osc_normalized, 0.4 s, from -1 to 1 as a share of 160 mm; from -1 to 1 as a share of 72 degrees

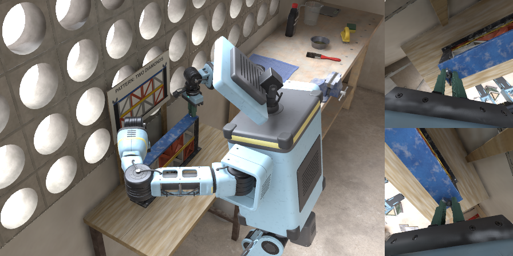R 498 -213 228, 0 0 -100, 93 -36 0, 15. L 500 217 227, 0 0 -100, -63 -78 0, 15. Base. Camera -373 1205 1453, 41 -67 -62, -85 -53 1

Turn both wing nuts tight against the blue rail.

[0.002, 0.001, -0.001, 0.000, 0.000, -0.617, 0.99, 0.000, 0.000, 0.000, 0.002, 0.005, -0.616, 0.99, 0.000, 0.000, 0.000]
